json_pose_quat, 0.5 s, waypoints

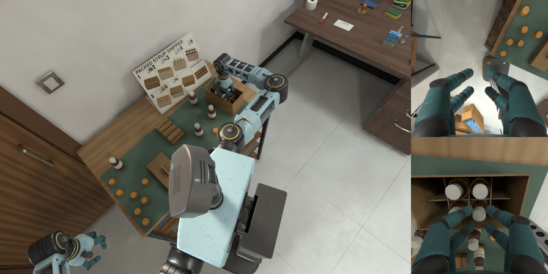R 247 -620 140, 0 2 -100, -95 32 0, 20, tips 19 -18 131, 19 18 131, -19 18 131, -19 -18 131. L 386 274 329, 0 0 -100, 0 -100 0, 20, tips 19 18 131, 19 -18 131, -19 -18 131, -19 18 131. Base. Camera -62 119 1148, 27 -39 -88, -92 -36 -12
{"right": {"position": [0.247, -0.620, 0.140], "rotation": [0.007, -0.584, 0.811, 0.008], "gripper": 0.020, "thumb": [0.019, -0.018, 0.131], "index": [0.019, 0.018, 0.131], "middle": [-0.019, 0.018, 0.131], "ring": [-0.019, -0.018, 0.131]}, "left": {"position": [0.386, 0.274, 0.329], "rotation": [0.000, -1.000, -0.001, 0.001], "gripper": 0.020, "thumb": [0.019, 0.018, 0.131], "index": [0.019, -0.018, 0.131], "middle": [-0.019, -0.018, 0.131], "ring": [-0.019, 0.018, 0.131]}, "base": [0.000, 0.000, 0.000]}

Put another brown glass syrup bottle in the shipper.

{"right": {"position": [0.428, -0.579, 0.173], "rotation": [0.000, -0.588, 0.809, 0.000], "thumb": [0.018, -0.019, 0.131], "index": [0.019, 0.019, 0.131], "middle": [-0.019, 0.018, 0.130]}, "left": {"index": [0.019, -0.019, 0.131], "middle": [-0.019, -0.019, 0.131], "ring": [-0.019, 0.019, 0.131]}}
